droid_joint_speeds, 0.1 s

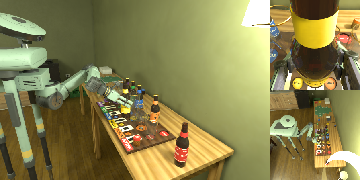R joints -50 107 72 142 119 99 -100, 677 -92 206, 81 13 -57, 15 -99 0, 58. Torso joints 594. Base. Camera 446 -971 602, 29 90 -33, 95 -30 2

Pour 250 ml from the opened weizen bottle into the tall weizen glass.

[0.00, 0.00, 0.00, 0.00, 0.00, 0.00, 0.00, 0.60, 0.000, 0.000, 0.000, 0.00]
